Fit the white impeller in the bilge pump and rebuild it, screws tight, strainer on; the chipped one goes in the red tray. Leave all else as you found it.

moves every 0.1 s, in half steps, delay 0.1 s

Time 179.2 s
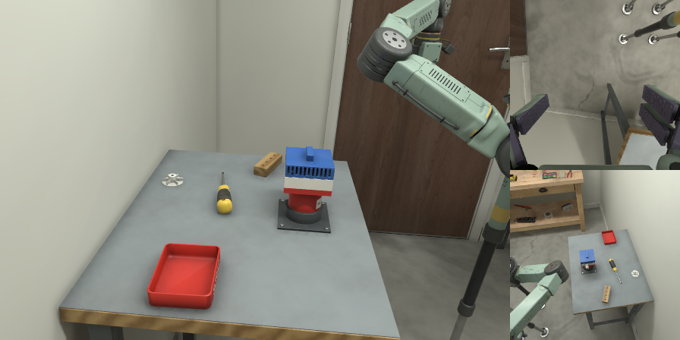C525 R629576560500600500509500400120e577539490

hold
R500506500
R500520500e500518500
R500536500e500536500
R500546500e500546500
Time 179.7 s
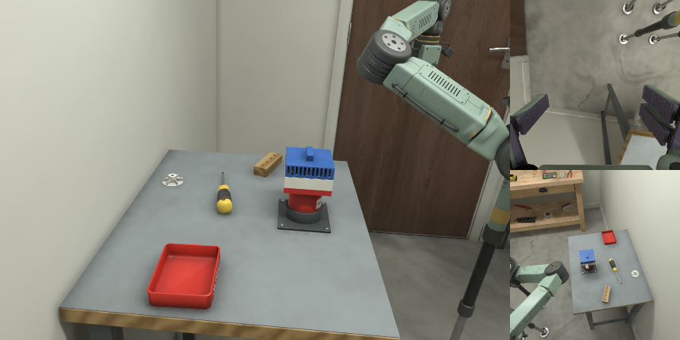C525 R629580560500600500509500400120e577543490

R500546500e500546500
R500538500e502542500
R500524500e502528500
R500508500
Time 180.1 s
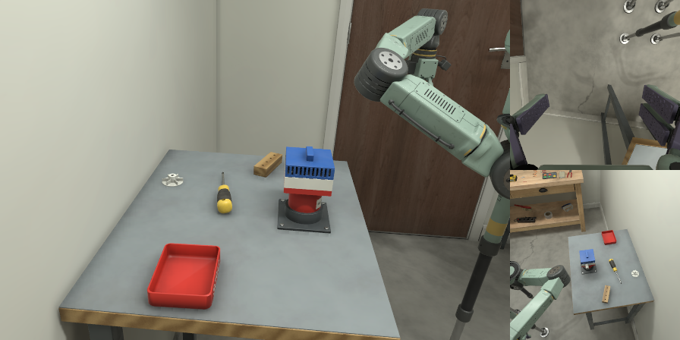C525 R629588560500600500509500400120e577550490

hold
hold
hold
hold
R486498484500494500460
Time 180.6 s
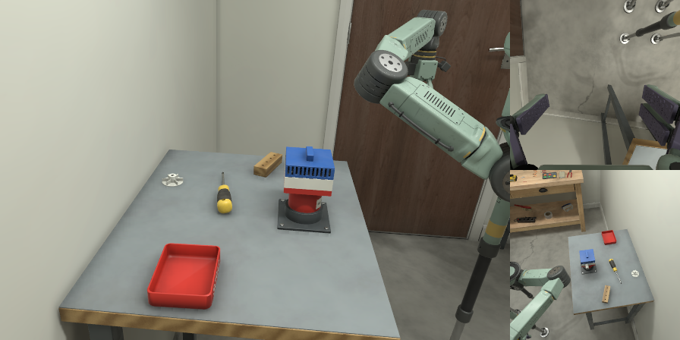C525 R629588561500600500509500400120e577552490

R471494463500488500460
R451490441500480500460
R437488425500474500460
R427484413500470500460
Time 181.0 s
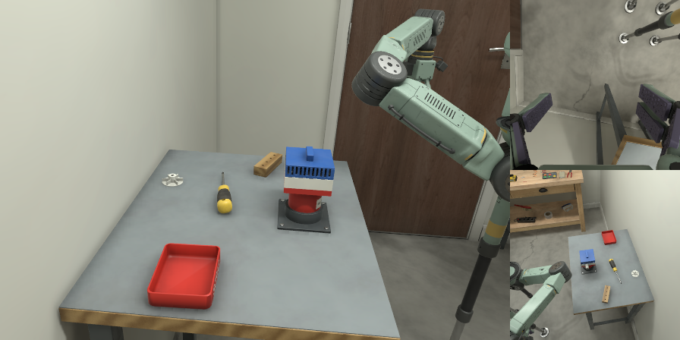C525 R621587551500600501520501402106e572551476

R422482407498468500460
R422484405498468500460
R422484405498466500460
R420484403498466500460
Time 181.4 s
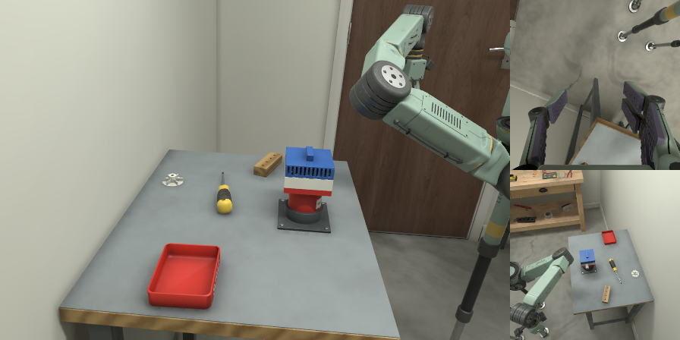C525 R607584534500600501539501408075e568553458

R422484405498468500467
R422482407498468500500e524498386
R422482405498466500500e538490387
R420482403498466500500e546488391
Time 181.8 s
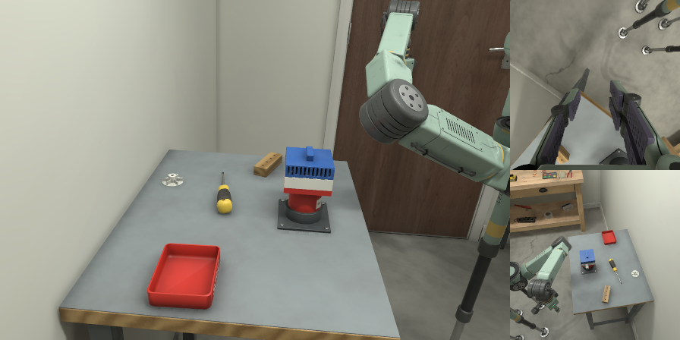C525 R590580514501600501560500420038e570555433

R422484407498468500500e552486403
R420484405498468502500e551492415
R424484407498468502500e545500431
R422484407498466500500e555486435
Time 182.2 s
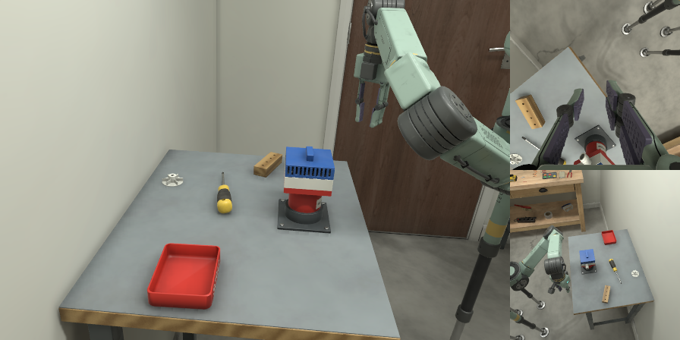C525 R571576491500600501580500440032e583554408

R420484407498466500500e553484445
R422484407498468502500
R420486407498468502500
R420486405500468502500e526498474
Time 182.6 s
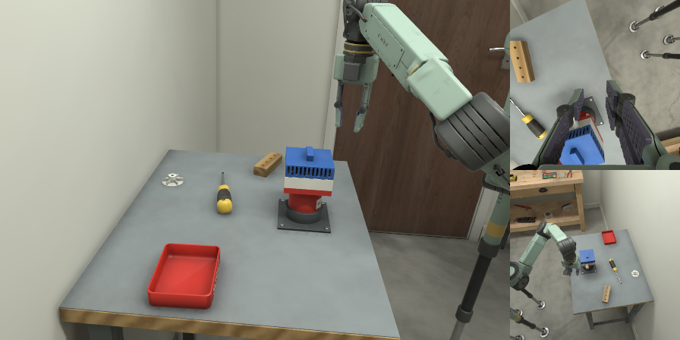C525 R557573473501600500591500459032e590552399

R422486407500468502500e526488482
R427486413498470500500e520484492
R435488425498474500500e512484500
R451492445498480502500e508488502
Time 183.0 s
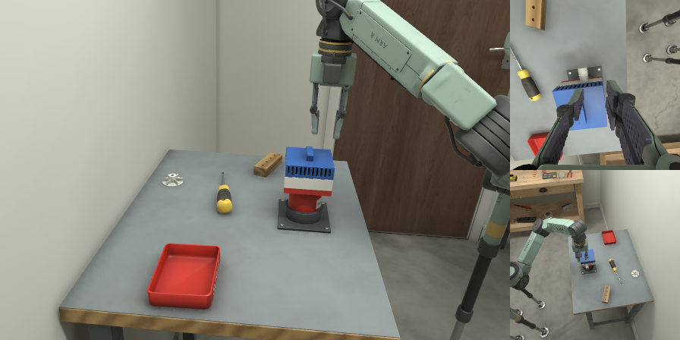C525 R540570453501600501598499481032e595551395

R465494461498486502500e504492502
R480498482498492502500
hold
hold
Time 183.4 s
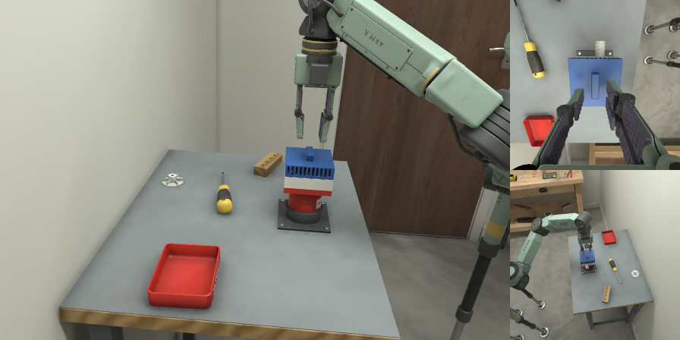C525 R532569444501600500600499493032e596549396

hold
hold
R500500500
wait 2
R502520500
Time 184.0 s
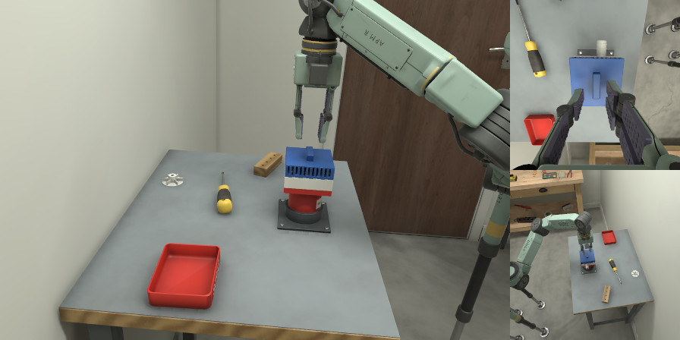C525 R532569444500600500600500493032e596549396

R504540502500502500500
R504546500
R502538500
R502522500
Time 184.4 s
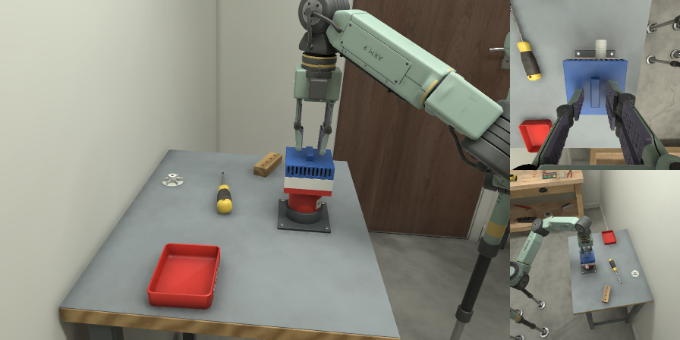C525 R533576444500600500600500492032e597552393

R500508500
hold
R500500500502500500468
R500500500
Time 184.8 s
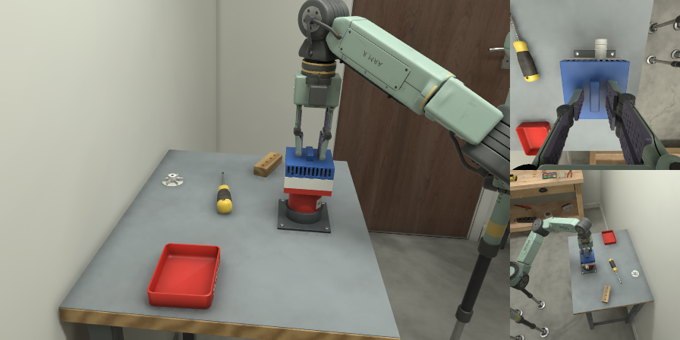C525 R533578444500600500600500492032e597554392

R500500500500500500500
hold
hold
hold
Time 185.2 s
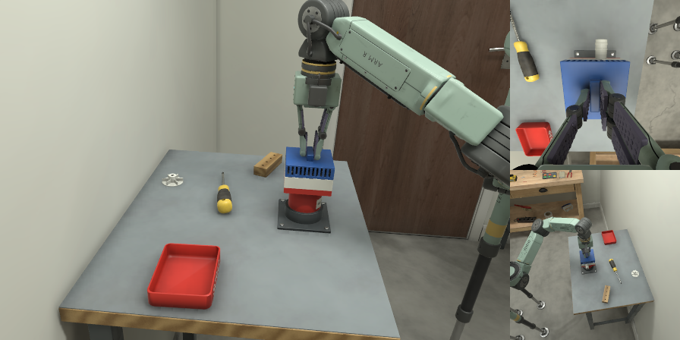C525 R533578444500600500600500492014e597554392

hold
hold
hold
hold
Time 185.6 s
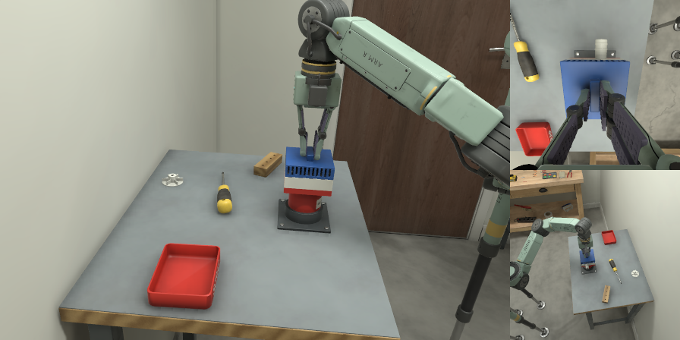C525 R533578444500600500600500492013e597554392

R500494500
R500488500
R500482500
R500478500
R500486500
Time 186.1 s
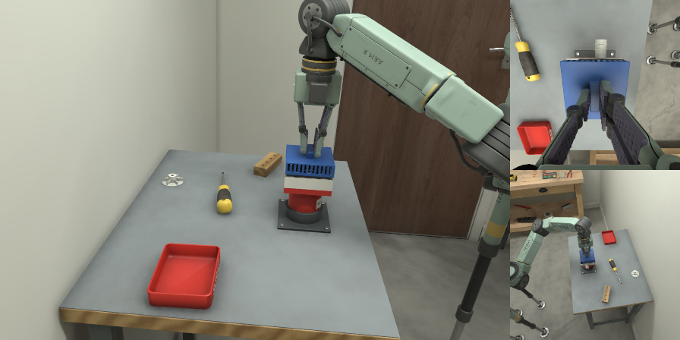C525 R533576444500600500600500492013e597553392

R500486500
R500486500
R500486500
R500482500
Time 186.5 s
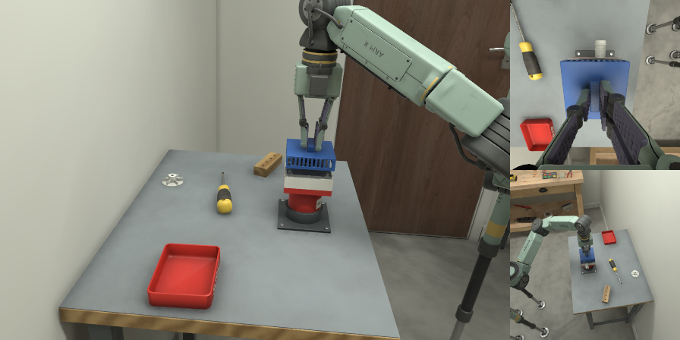C525 R533573444500600500600500492013e597552394

R500480500
R500480500
R500480500
hold
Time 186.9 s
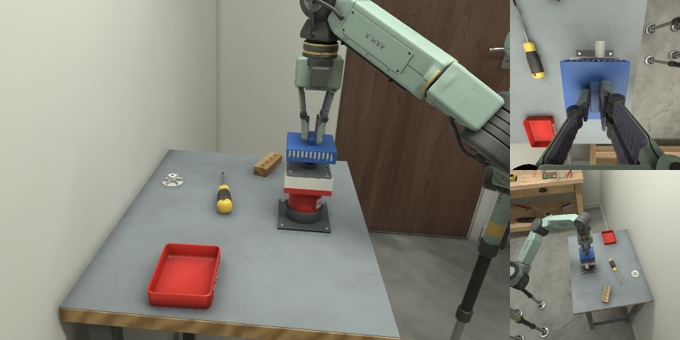C525 R533569444500600500600500492013e596549395

R500496500
R500500500
hold
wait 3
R504500518
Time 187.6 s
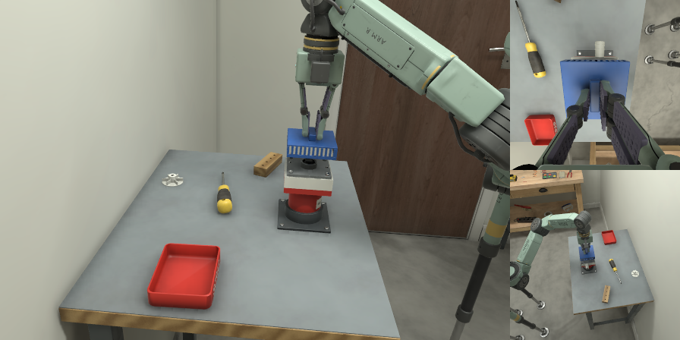C525 R533568444500600500600500492013e596549396

R507502538
R513504562
R517506582
R520506598
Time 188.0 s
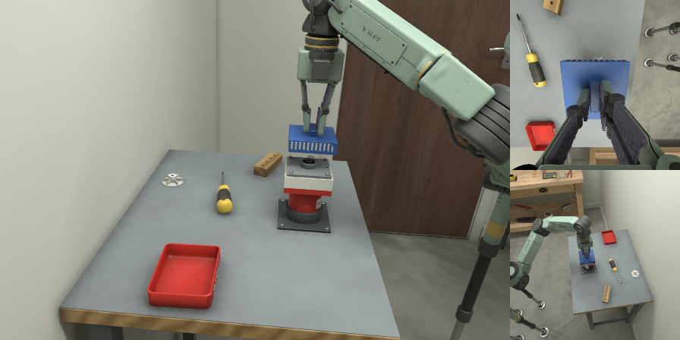C525 R535568454500600500600500492013e595548398

R522508606
R522520602e477486542
R518540590
R515570566
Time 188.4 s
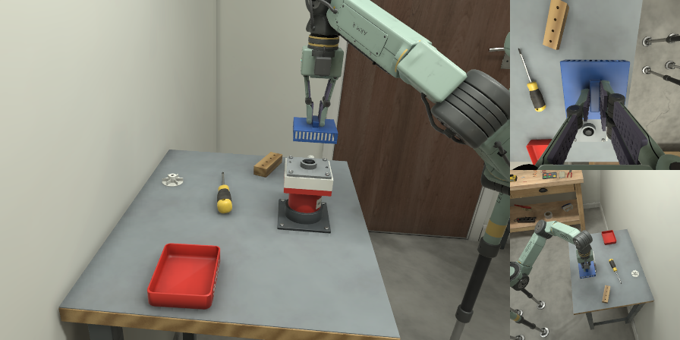C525 R540573478500600500600500492013e588545409

R507594538
R502604516
R502604510
R502590506
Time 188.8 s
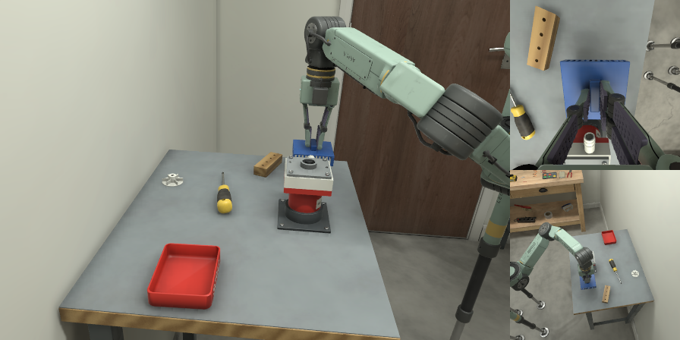C525 R541592483500600500600500492013e585550408

R500572502
R500552500
R500534500
R500516500
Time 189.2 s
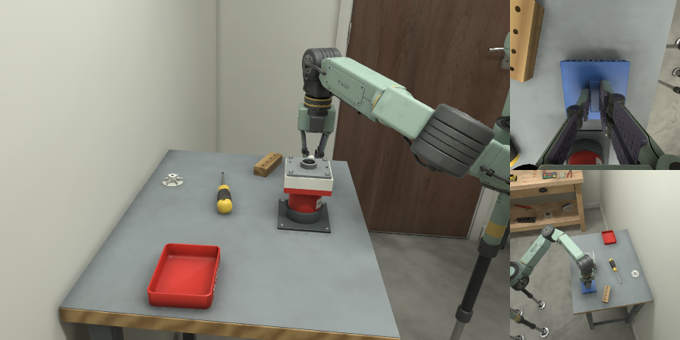C525 R541607484500600500600500492013e582558405

hold
hold
R500500500498500500519
hold
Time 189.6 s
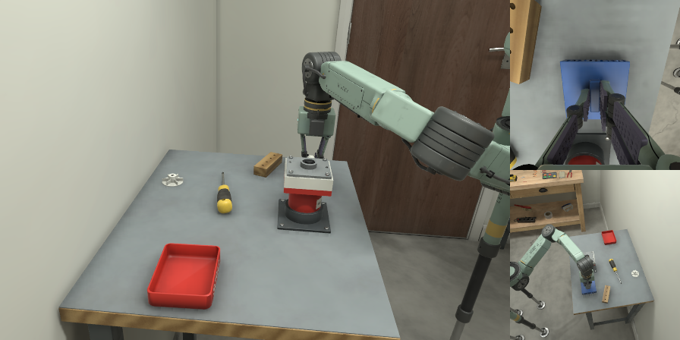C525 R541607484500600500600500492013e582558404

hold
hold
hold
hold
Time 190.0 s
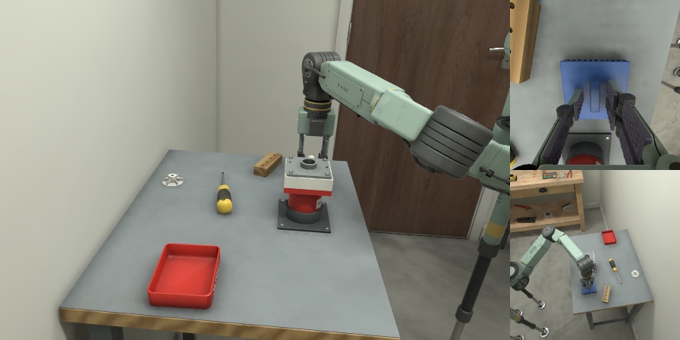C525 R541607484500600499600500492032e582558405

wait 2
R500478500
R496456498500494500522
R486442496500468500500
R474440494498438498500e498478522
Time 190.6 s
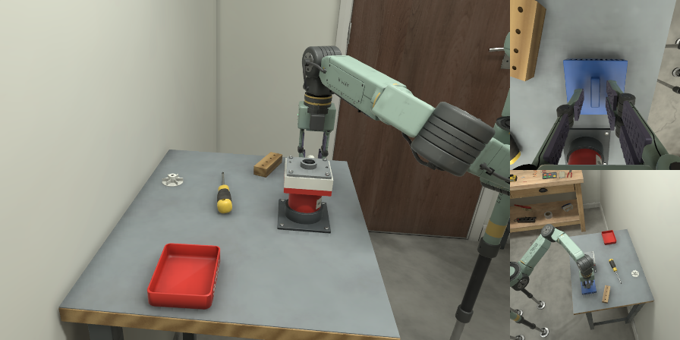C525 R541601484500600500600500496036e583554406

R466442493496416498500e494478528
R462450491496406496500e495472532
R460454489496402496500e489482532
R460454489494400498500e491480534
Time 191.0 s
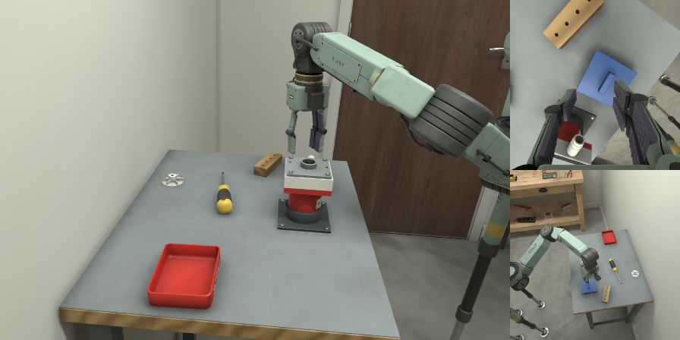C525 R533589482503600498583498555054e582550412

R458454491494400498500
R458452491494400498500e491482538
R456464489496400496500e485496534
R452480489498400496500
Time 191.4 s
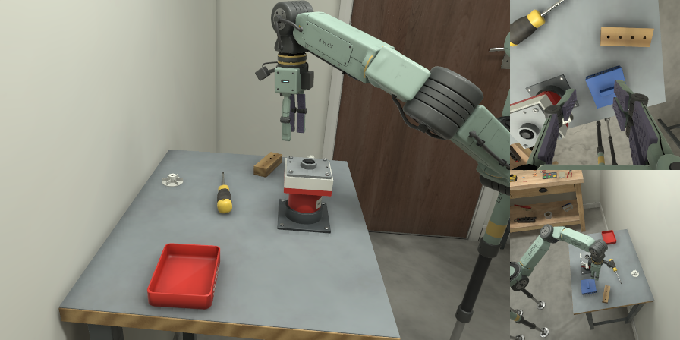C525 R526580480507600498533499594054e581546419

R452502489500400496500
R456524491502400496500
R462544493504402498500e488528484
R466552493504402498500e492532474
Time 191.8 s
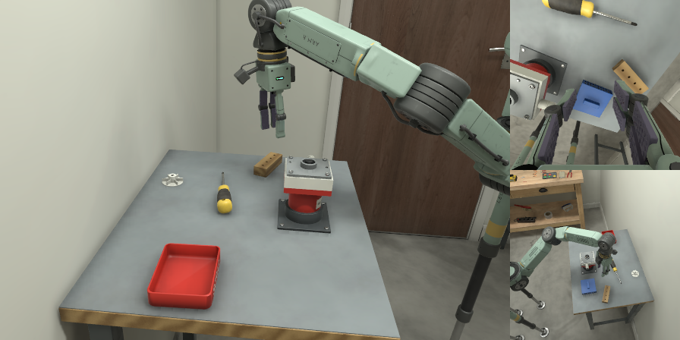C525 R516580478510599505460499592054e579546423

R466556491504400498500e495534470
R468554491504400498500e497532470
R470550493504408498500e496532472
R474544496504416498500e496532476
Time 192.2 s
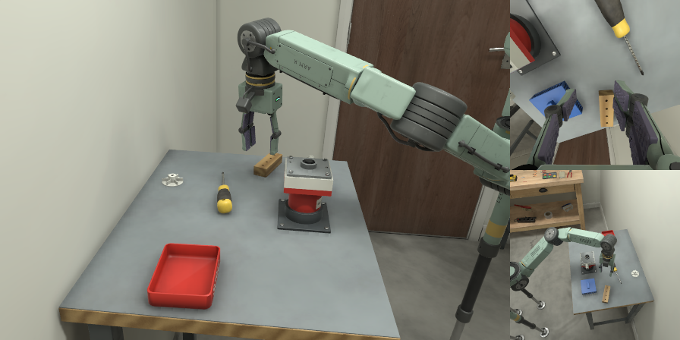C525 R508592476505599514409499542054e577553418

R480532496504438498500e498522482
R488522498502460500500
R494510498500480500500
hold
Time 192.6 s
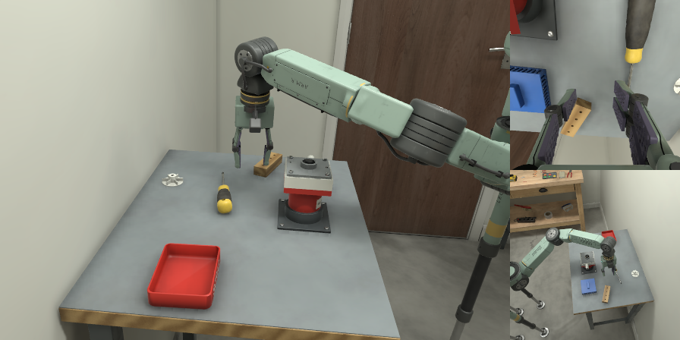C525 R504599476499599517400500495054e577558414

hold
hold
B502502500
B508510500
B516519500
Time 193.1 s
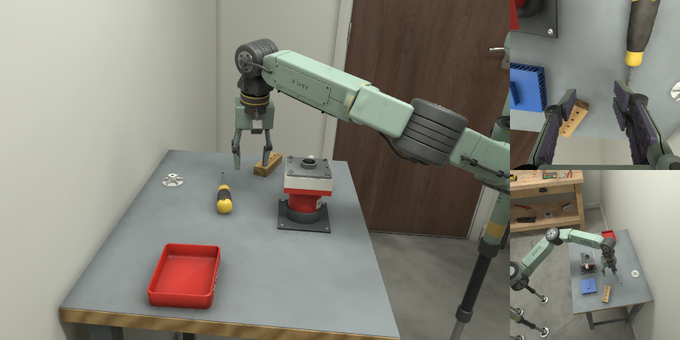C525 R503599475498599517400500492054e576557412

B524528500
B528533500
B528533500
B524528500
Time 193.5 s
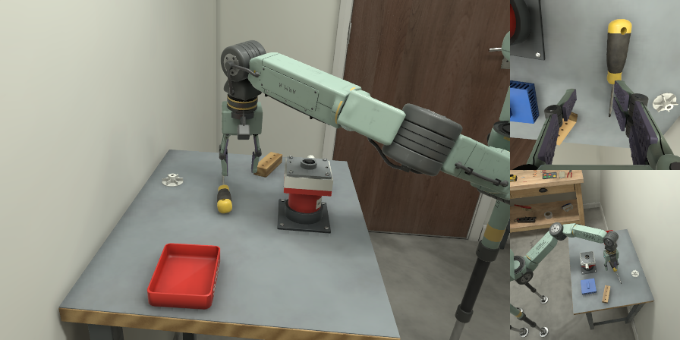C525 R496599464498599517400500492054e568557402

B518521499
B509511499
hold
hold
